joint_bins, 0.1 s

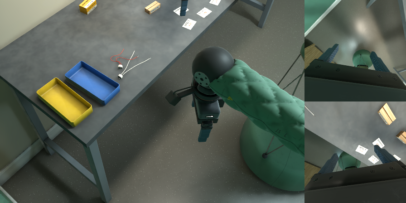R joints 102 60 -89 118 -80 97 -122, 667 -289 139, 0 0 -100, 0 -100 0, 110. L joints 113 51 -98 102 106 -96 44, 759 281 212, -1 0 -100, -12 -99 0, 97. Torso joints 470. Camera 978 678 913, -13 -56 -82, -98 19 2

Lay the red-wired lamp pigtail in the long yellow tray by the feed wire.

128 128 128 128 128 128 128 255 126 121 129 125 127 131 121 206 129
